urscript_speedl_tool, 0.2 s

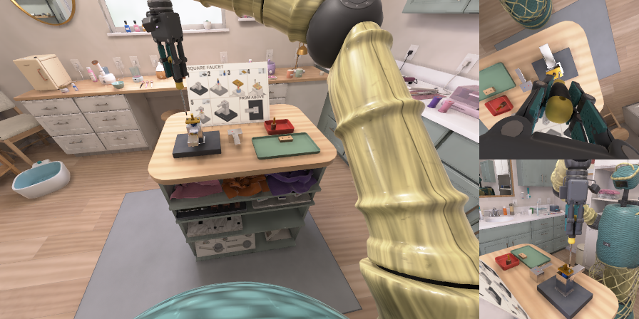R -216 145 627, 0 100 0, -86 0 51, 31. Base. Camera 462, -1 65 76, 100 2 0

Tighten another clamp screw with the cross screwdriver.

speedl(in_tool([0.002, 0.000, 0.001, 0.00, 0.00, -1.98]), a=5)
rq_move(207)
set_base([0.000, 0.000, 0.00])
